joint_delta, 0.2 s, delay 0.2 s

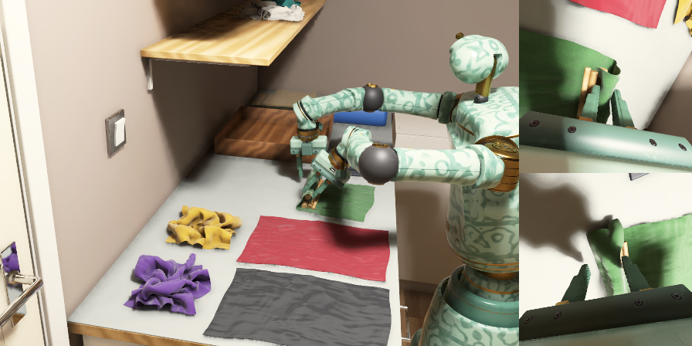R joints 106 15 -90 69 135 -116 6, 591 -74 40, -12 1 -99, -99 5 12, 52. L joints 111 27 -101 113 84 -93 27, 577 73 44, 57 -3 -82, 82 -4 57, 20. Torso joints 193. Base. Camera 466 1579 740, 16 -91 -39, -98 -19 3

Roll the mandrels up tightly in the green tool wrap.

R499527504579410550523504 L500500500500500500500492 B500500500
